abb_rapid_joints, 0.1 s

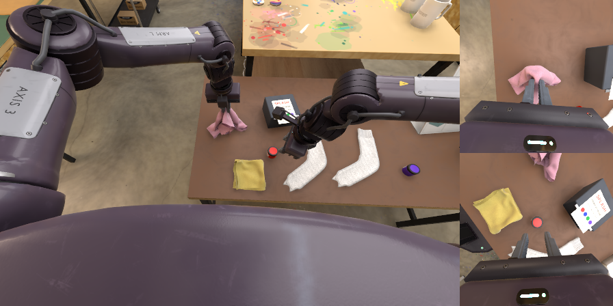R joints 105 53 -120 127 -57 -16 90, 419 -159 136, 26 14 -96, 91 -37 19, 33. L joints 93 12 -113 70 -63 5 -29, 583 40 101, 13 -7 -99, 0 -100 7, 9. Torso joints 747. Base. Camera 119 2 657, 45 2 -89, 5 -100 0
T_ROB_R: MoveAbsJ [104.7,53.0,-119.9,127.4,-57.4,-15.6,90.4], vmax, fine, tool0;
T_ROB_R: g_MoveTo 33.5;
T_ROB_L: MoveAbsJ [93.0,11.9,-112.7,70.3,-62.6,5.2,-29.4], vmax, fine, tool0;
T_ROB_L: g_MoveTo 8.7;
Set_torso [747.0];
Set_base [0.0,0.0,0.0];

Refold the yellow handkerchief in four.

T_ROB_R: g_MoveTo 32.9;
T_ROB_L: MoveAbsJ [91.2,8.9,-114.2,63.9,-60.8,5.5,-31.9], vmax, fine, tool0;
T_ROB_L: g_MoveTo 4.5;
